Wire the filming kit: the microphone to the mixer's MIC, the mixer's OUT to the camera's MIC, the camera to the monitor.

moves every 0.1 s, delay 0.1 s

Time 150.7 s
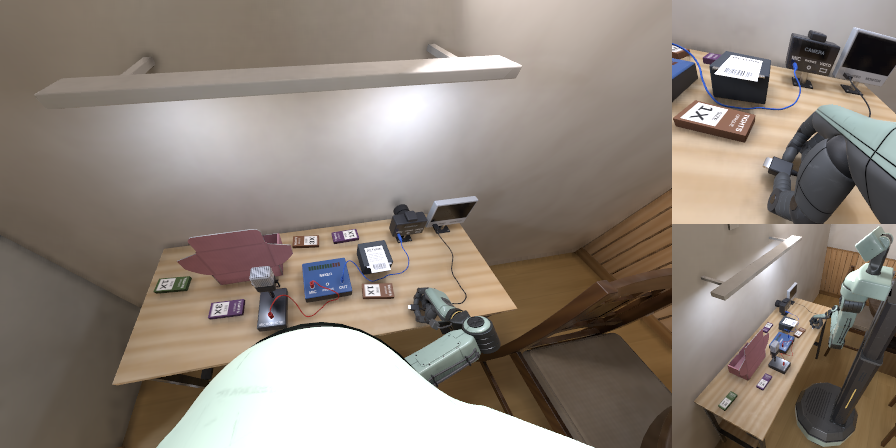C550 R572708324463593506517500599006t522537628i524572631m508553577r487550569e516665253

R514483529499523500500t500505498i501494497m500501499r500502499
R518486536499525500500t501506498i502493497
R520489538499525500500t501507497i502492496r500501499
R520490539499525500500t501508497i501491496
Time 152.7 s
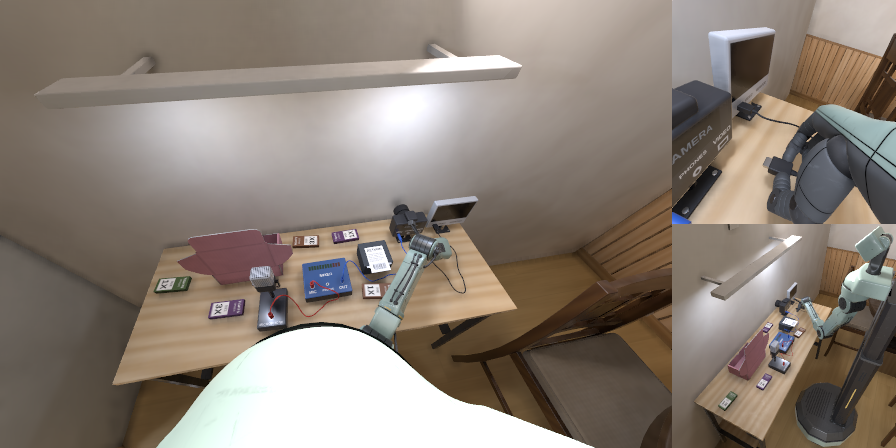C550 R592698380494593535598500518007t523537628i524572630m508554576r487552567e520658279

R498499512
R497499521500502500500
R496499525499503501500
R496499522t500504499
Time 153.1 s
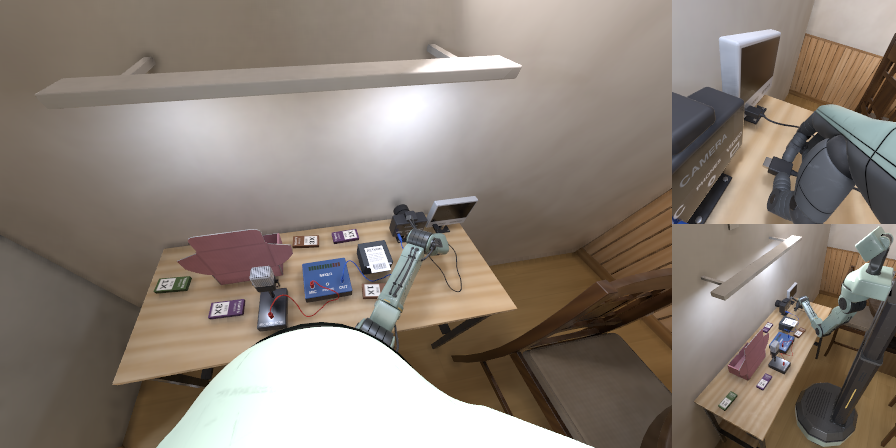C550 R591698387495593535599500516007t523537628i524572631m508554576r487552567e521656283

R497500515t500503499
R498500507
R499498502
hold
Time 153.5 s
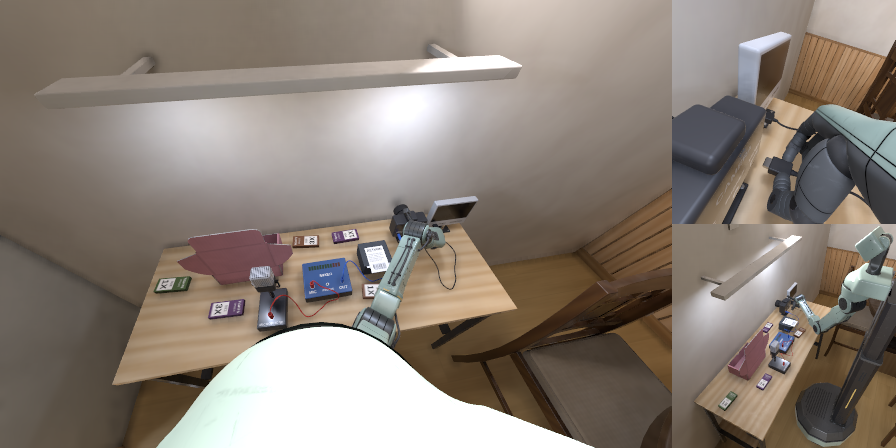C550 R590698392494594535599500515007t523537628i524572631m508554576r487552567e522653289

hold
hold
R500500504
R499500507500500499500
R498500508
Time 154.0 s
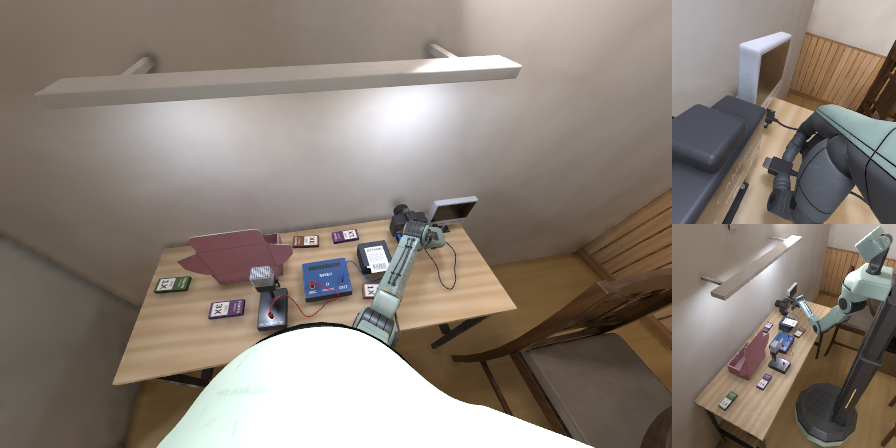C550 R590698393494594535599500515007t523537628i524572631m508554576r487552567e522653289

R498500507
R499499506
R499499505
R499500504
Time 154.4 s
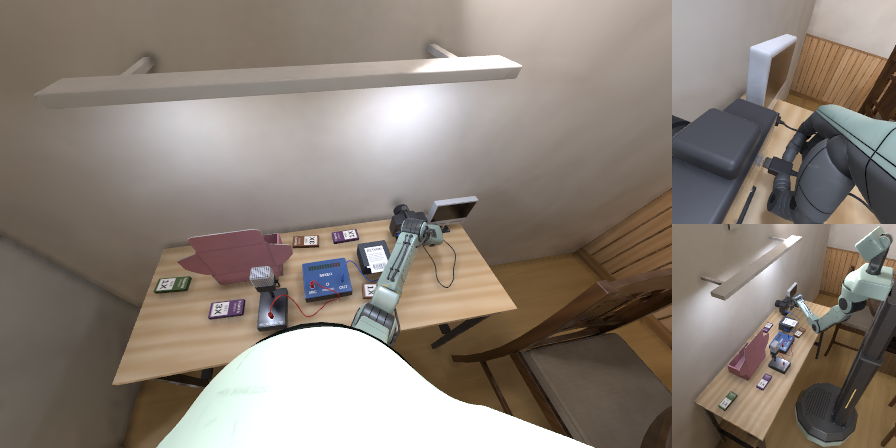C550 R589698396495594535599500515007t523537628i524572631m508554576r487552567e522652291

R499500504
Rt501504498i501494497
R498500503501499500500t501505498i501493497
Rt501506498i501492496
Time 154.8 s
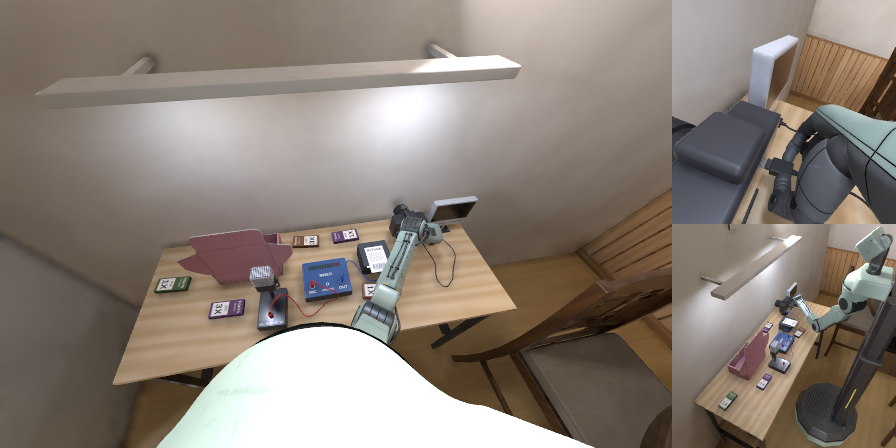C550 R589698397495594535599500515007t522537628i524572631m508554576r487552567e522651293

Rt502507498i502491496
Rt502508497i502490495
Rt502512495i502487493r500500501
Rt503520491i504480488m500500501
Rt504524488i505476485
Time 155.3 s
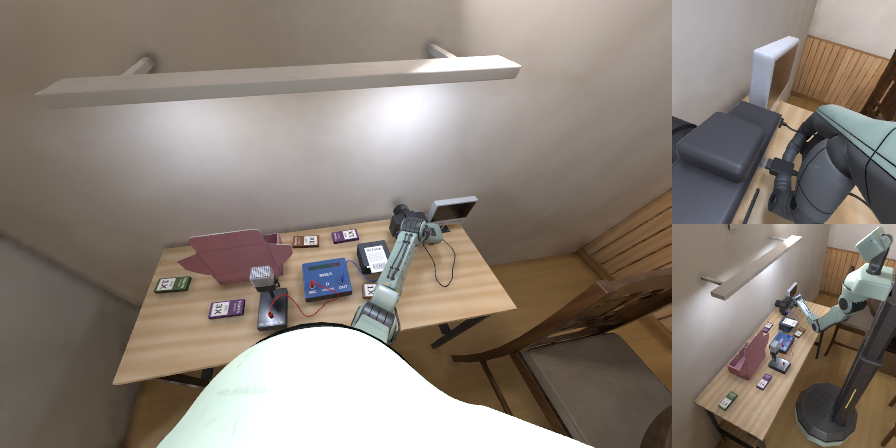C550 R589698397495593536599500515007t522537628i524572631m508554576r487552567e522651292

Ri505476484
Rt504526487i505475484m500500499
R498500505499501500500
R497500508499502500500r500500499
